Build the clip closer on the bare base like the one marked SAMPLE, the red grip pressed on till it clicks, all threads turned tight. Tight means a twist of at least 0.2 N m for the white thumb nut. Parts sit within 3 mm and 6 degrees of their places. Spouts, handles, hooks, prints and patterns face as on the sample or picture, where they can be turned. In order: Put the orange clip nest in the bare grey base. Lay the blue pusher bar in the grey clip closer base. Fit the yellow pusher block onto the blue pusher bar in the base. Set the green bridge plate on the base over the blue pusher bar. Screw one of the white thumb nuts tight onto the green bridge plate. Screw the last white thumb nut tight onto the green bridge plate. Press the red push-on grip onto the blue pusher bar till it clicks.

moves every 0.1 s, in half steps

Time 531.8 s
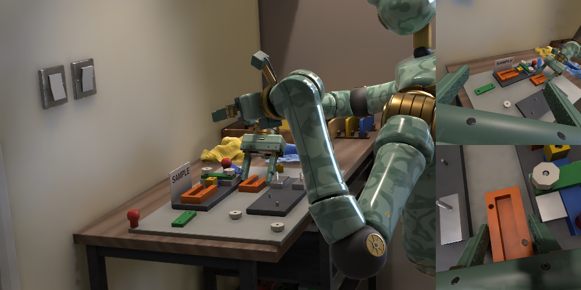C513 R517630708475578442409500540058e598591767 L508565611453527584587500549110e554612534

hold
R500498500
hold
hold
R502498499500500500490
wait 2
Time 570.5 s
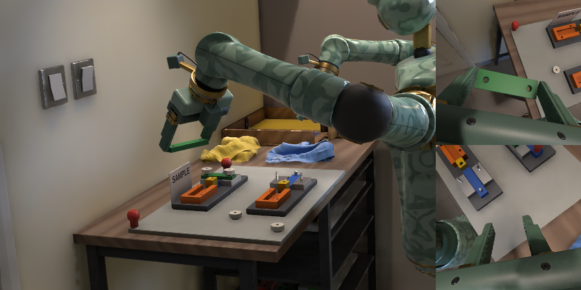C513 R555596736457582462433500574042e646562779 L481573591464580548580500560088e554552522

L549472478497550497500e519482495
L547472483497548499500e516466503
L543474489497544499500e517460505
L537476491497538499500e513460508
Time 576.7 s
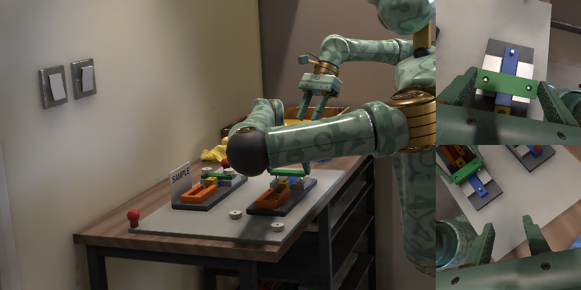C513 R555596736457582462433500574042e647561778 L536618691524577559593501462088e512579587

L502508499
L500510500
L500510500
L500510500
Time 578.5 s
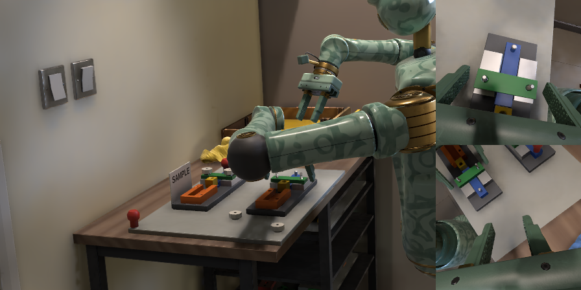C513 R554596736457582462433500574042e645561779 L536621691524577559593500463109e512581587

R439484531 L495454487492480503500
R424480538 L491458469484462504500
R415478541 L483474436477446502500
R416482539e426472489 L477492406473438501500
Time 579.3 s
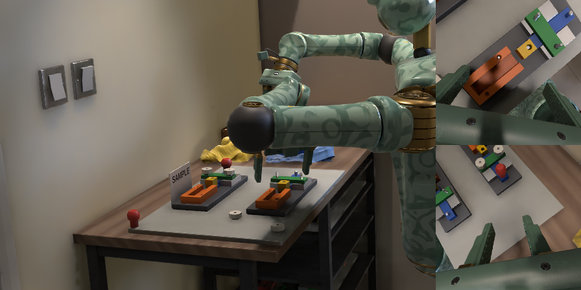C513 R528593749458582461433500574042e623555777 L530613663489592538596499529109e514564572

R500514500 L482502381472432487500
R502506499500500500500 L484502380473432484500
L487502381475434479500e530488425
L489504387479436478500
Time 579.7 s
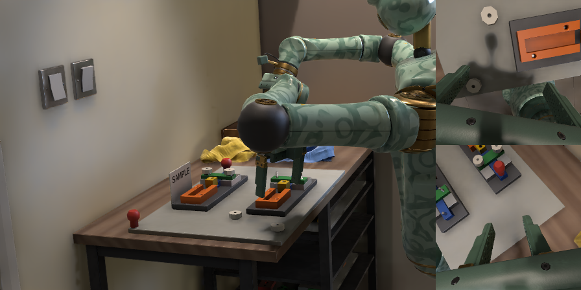C513 R528596749458582461433500574042e623555777 L525614635488598512566499575109e519561558

L492508407484444478500
L497518433488454483500
L500528464491468488500
L502532487495480491500
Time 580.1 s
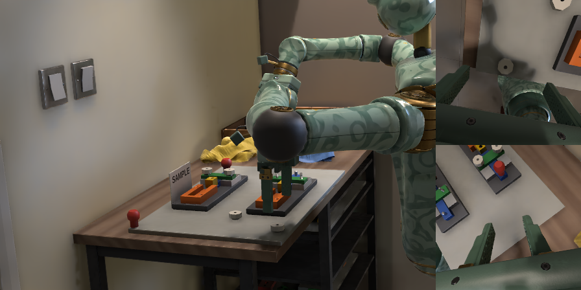C513 R528596749458582461433500574042e623555777 L524617621498600502537499593109e524564548

L501520497
hold
L502500499
hold
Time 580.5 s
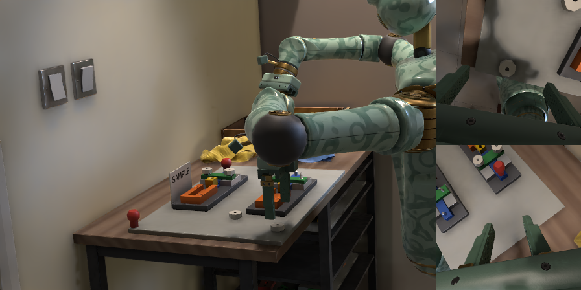C513 R528596749458582461433500574042e623555777 L524620620500600500533500594109e524565548

L499502498500500500460
L497518497500500500460
L493534498498500501460
L495540498498500501482
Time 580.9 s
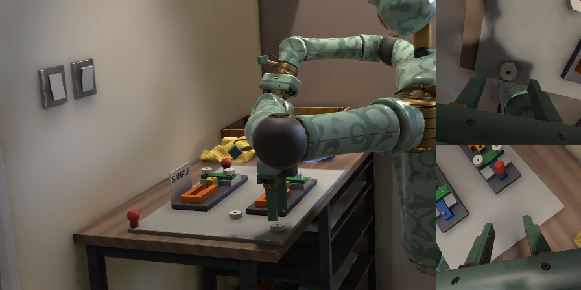C513 R528596749458582461433500574042e623555777 L524624620500600500533500594060e524567548

R500498500 L497538499
L499530498
L500520500
L500510500
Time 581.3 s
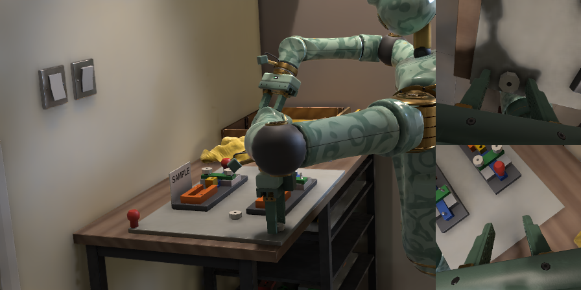C513 R528596749458582461433500574042e623555777 L523631620500600499533501594052e523570548

hold
hold
hold
L502498499500498500468
hold
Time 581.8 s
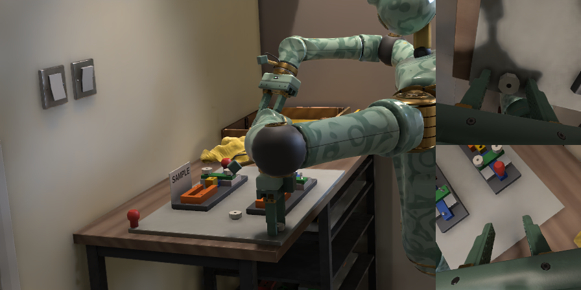C513 R528596749458582461433500574042e623555777 L523631620500600499533501594052e523570548

hold
hold
hold
hold
L499484498500500500490
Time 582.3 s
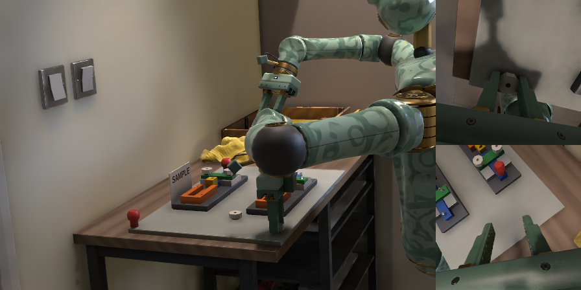C513 R528596749458582461433500574042e623555777 L523631620500600499532501595026e523570548

L498466501500496500500
L502452512500478500500
L508448529500458500500
L518458562500442500500
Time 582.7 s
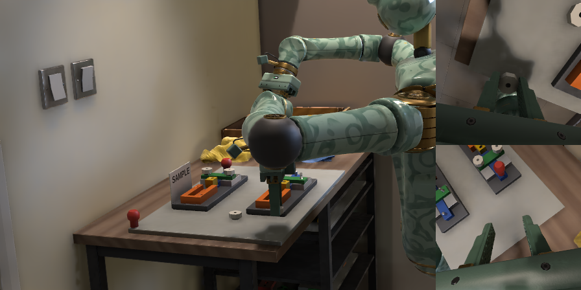C513 R528596749458582461433500574042e623555777 L524621624500600500512500599026e522567551

L528470590500434500500e455488599
L534478605500432500500e456496618
L534478607500432500500
L534480607502432499500
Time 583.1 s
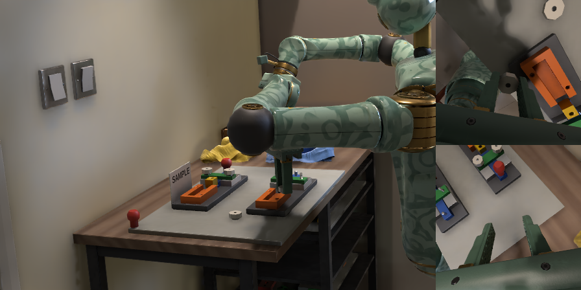C513 R528596749458582461433500574042e623555777 L531616646500600499463501593026e513566574

L534482607502432499500
L534482607502432499500
L534480607501432502500
L534480607501432502500
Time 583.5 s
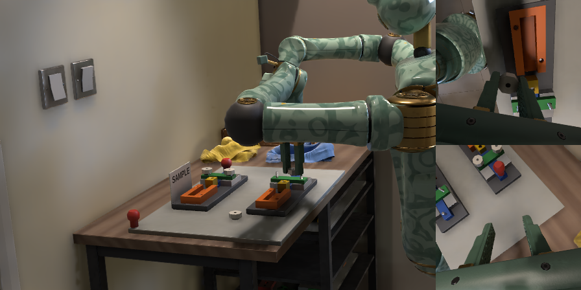C513 R528596749458582461433500574042e623555777 L537613666500600499427501569026e512567599

L532482605503434501500
L526494589503440501500
L519508565503450501500
L510520535503466501500
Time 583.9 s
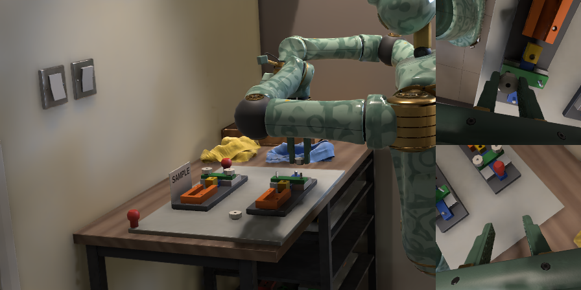C513 R528596749458582461433500574042e623555777 L543612685500600499405500532026e517569619

L504528511502480499500
L500520500
hold
hold
hold
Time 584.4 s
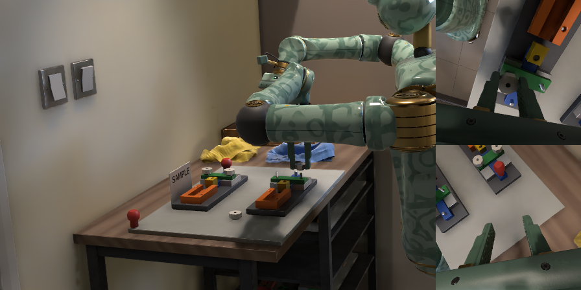C513 R528596749458582461433500574042e623555777 L543616686500600500403500523026e517572620

L499502498
L499506498502500499500
L502510499
L502508499
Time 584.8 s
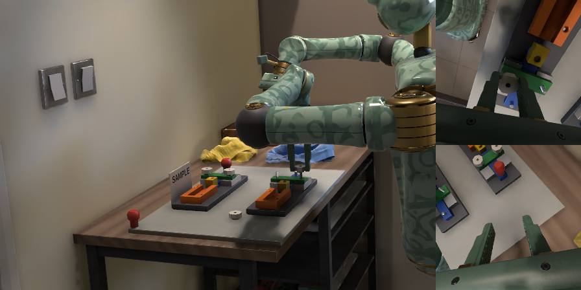C513 R528596749458582461433500574042e623555777 L543617686501600501403500523026e517573619

L502508499
L502510499
L501510497
L499510498
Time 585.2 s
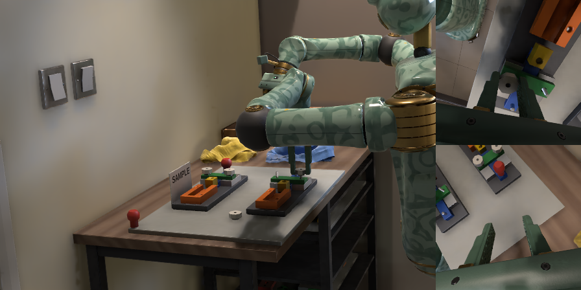C513 R528596749458582461433500574042e623555777 L543619686501600501403500523026e517575619

L499508498
L499508498
L499508498
hold
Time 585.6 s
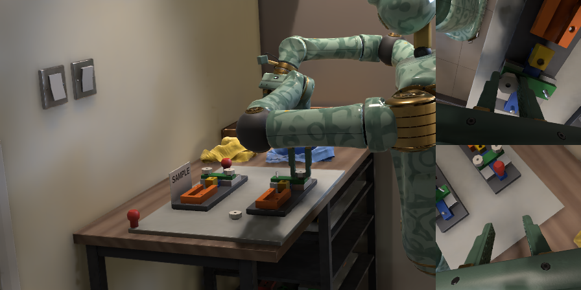C513 R528596749458582461433500574042e623555777 L543621687501600501403500523026e517576619

hold
L499502498501544502500
L499502498501590502500
L501502497501612502500
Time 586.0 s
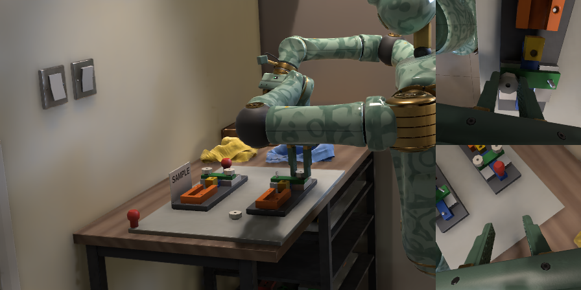C513 R528596749458582461433500574042e623555777 L543621687501600501420500560026e517573619

L501502497503614501500
L501502497503614501500
L501502497503614503500
L503502497503614503500
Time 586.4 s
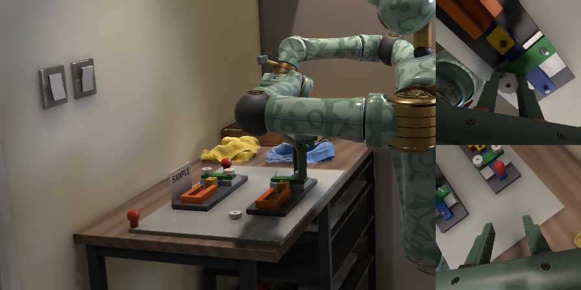C513 R528596749458582461433500574042e623555777 L543621687501600501489499599026e517567619

L502502495503614503500
L502502495503616501500
L502502495503616501500
L502502495503614501500e501484497
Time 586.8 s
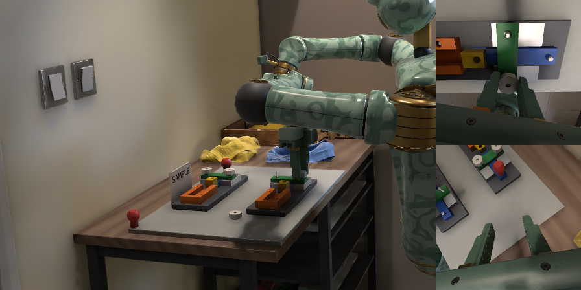C513 R528596750458582461433500574042e623555777 L543620687500600501566499575026e518561619

L502502495503614501500
L502502493503614501500
L502502493503614501500
L502502493501614502500
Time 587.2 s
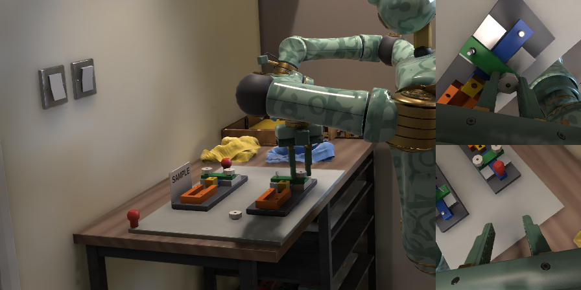C513 R528596750458582461433500574042e623555777 L543620687500600502600500503026e518557619

L500502494501614502500
L500502494501614502500
L500502494501614502500
L498502494501614502500
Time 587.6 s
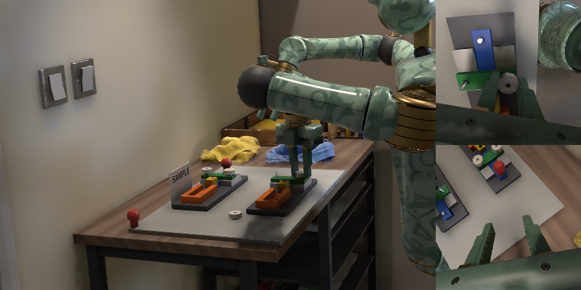C513 R528596749458582461433500574042e623555777 L544620687501600501577500436026e519553619

L498502494501614502500
L498502494503614503500
L496502495503614503500
L497502497503614501500
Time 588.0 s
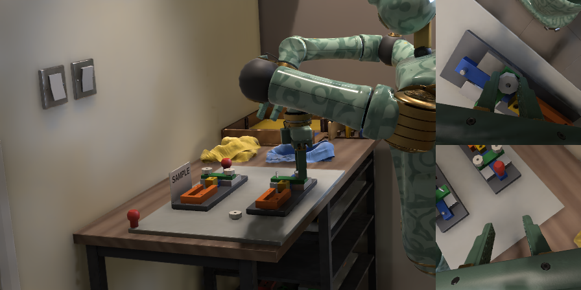C513 R528596749458582461433500574042e623555777 L544620687501600501496501400026e520550620

L497500497503614501500
L497500497503614501500
L497500499504614501500
L497500499504614501500
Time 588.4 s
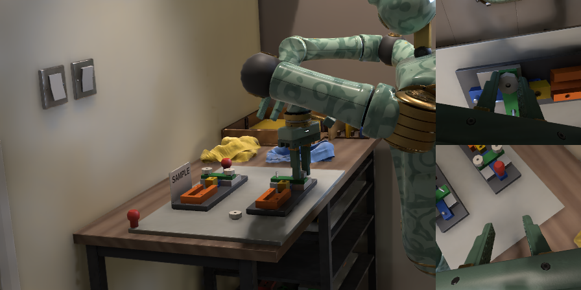C513 R528596749458582461433500574042e623555777 L544620687501600500431500428026e521547620

L498500501504608501500
L498500501504570501500
hold
hold
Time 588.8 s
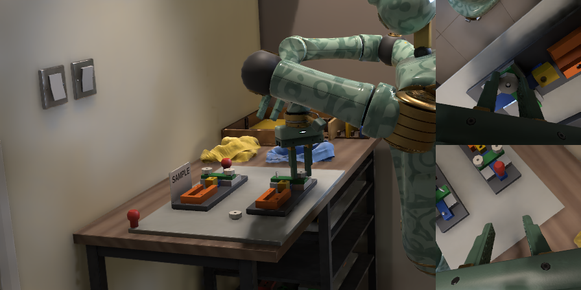C513 R528596749458582461433500574042e623555777 L543620687500600500404500471026e522546620

hold
L498500501502494499512
L498500501502480499500
L500500500502444499500
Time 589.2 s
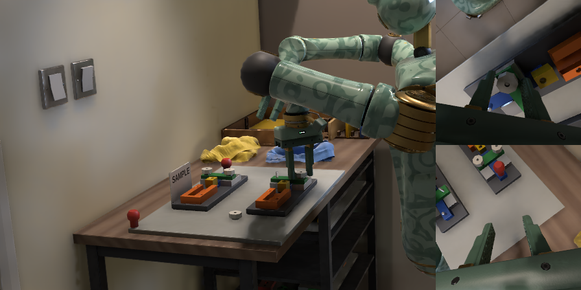C513 R528596749458582461433500574042e623555777 L543621687501600501408501461038e521547620

L502498499500408500500e495512498
L502498499500390500500
L502500499500388500500
L502500499500388500500
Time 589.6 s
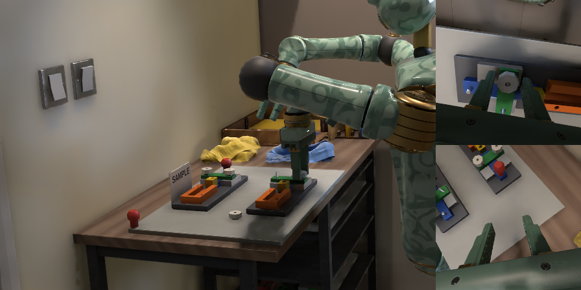C513 R528596749458582461433500574042e623555777 L543621687500600501454501411038e521549620

L502498499499386498500
L500498500499386498500
L500500500499386498500
L501500497497386499500
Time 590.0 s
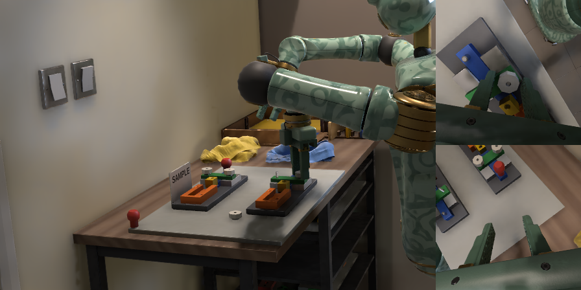C513 R528596749458582461433500574042e623555777 L543621687501600501534501406038e520551619

L502500499497386499500e493522498
L502500499500386500500
L500500500500386500500
L502498499500388500500
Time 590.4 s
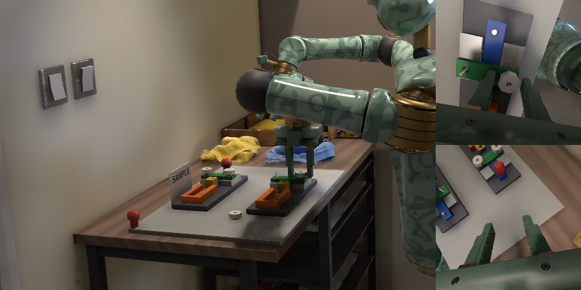C513 R528596749458582461433500574042e623556777 L543621687500600501596500472038e518555619

L502500499499388498500
L502500499499386498500
L500498500497386499500
L499498498497386499500
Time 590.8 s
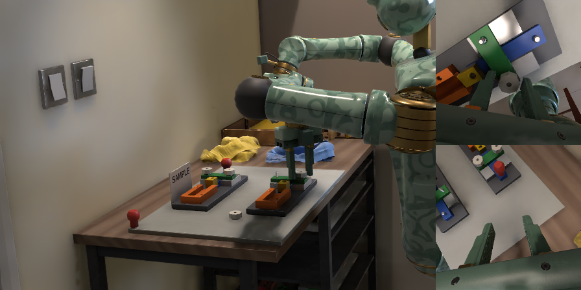C513 R528596749458582461433500574042e623556777 L543621687501600501591499542038e518559619

L502498499500386500500
L502500499500386500500
L500500500499386498500
L500500500497386499500e498530501
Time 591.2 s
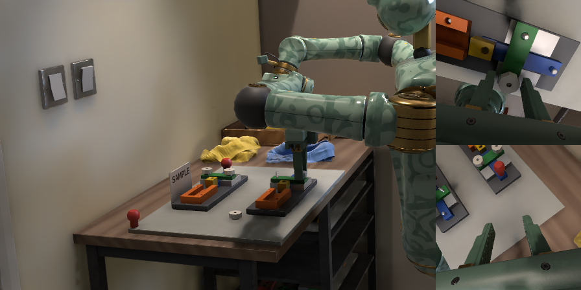C513 R528596749458582461433500574042e623556777 L543621687501600502520498598038e517563618

L502498499497388499500
L502500499499388498500
L501500497500386500500
L499500498500386500500
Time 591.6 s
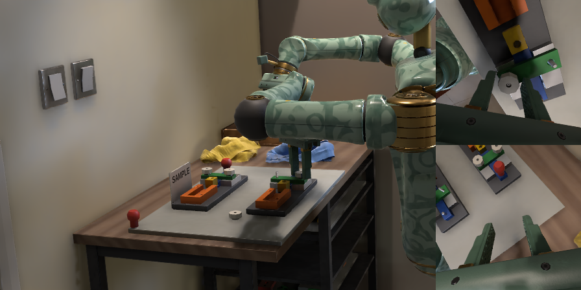C513 R528596749458582461433500574042e623555777 L543621687500600502441499581038e517569619

L500498500499386498500
L502500499499386498500
L502500499499388498500
L500500500499398498500
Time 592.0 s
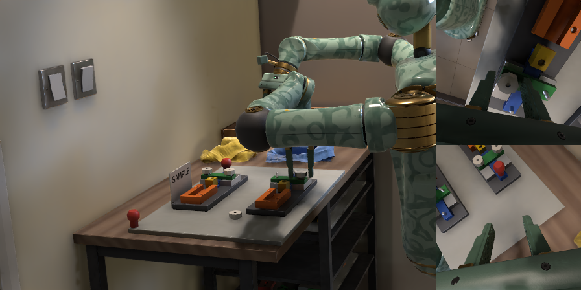C513 R528596749458582461433500574042e623555777 L543621687500600502401500512038e517575619

L500498500499408498500e510552509
L500498500500430500500
L502500499500462500500
hold
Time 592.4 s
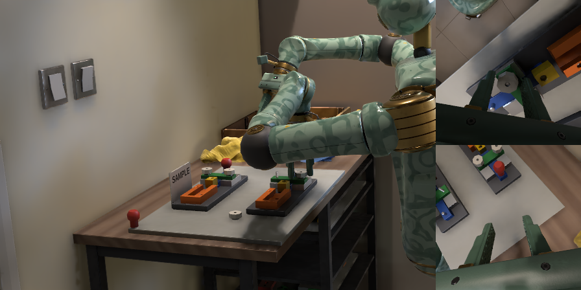C513 R528596749458582461433500574042e623555777 L543621687500600502404501470038e519585620

hold
hold
L500500500500508500480
L500498500500520500500
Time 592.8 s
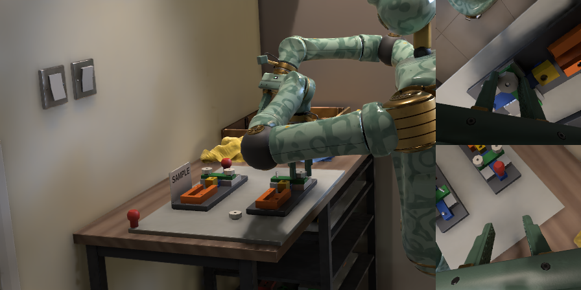C513 R528596749458582461433500574042e623555777 L544621687501600501403501474027e519586620

L502498499500556500500
L500498500501592502500
L500498500501610504500e494472496
L499498498501614504500
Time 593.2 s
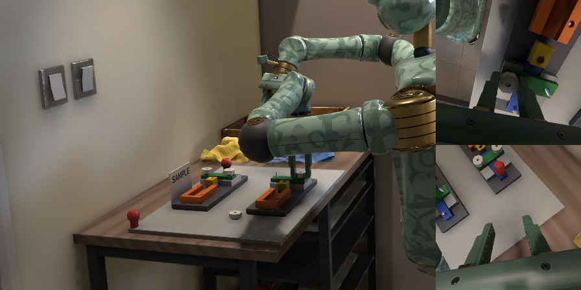C513 R528596749458582461433500574042e623555777 L543621687501600501408501538026e518581620

L499498498501614504500
L499498498501614504500
L500498500503614503500
L500498500503614503500
